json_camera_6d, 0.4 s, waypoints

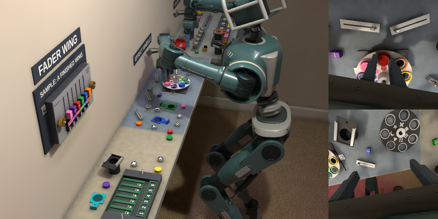R 137 -371 2247, 0 85 52, 25 -51 82, 110. L 11 -159 2120, 4 85 52, 49 -47 74, 24. Base. Camera 1885, 0 -85 -53
{"right": {"position": [0.137, -0.371, 2.247], "rotation": [-0.967, -0.132, 0.217, 0.254, -0.506, 0.824], "gripper": 0.110}, "left": {"position": [0.011, -0.159, 2.120], "rotation": [-0.873, -0.225, 0.433, 0.486, -0.470, 0.736], "gripper": 0.024}, "base": [0.000, 0.000, 0.000]}

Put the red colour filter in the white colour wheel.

{"right": {"position": [0.136, -0.371, 2.247], "rotation": [-0.967, -0.131, 0.218, 0.254, -0.506, 0.824], "gripper": 0.110}, "left": {"position": [0.010, -0.159, 2.120], "rotation": [-0.873, -0.221, 0.435, 0.486, -0.464, 0.740], "gripper": 0.035}, "base": [0.000, 0.000, 0.000]}
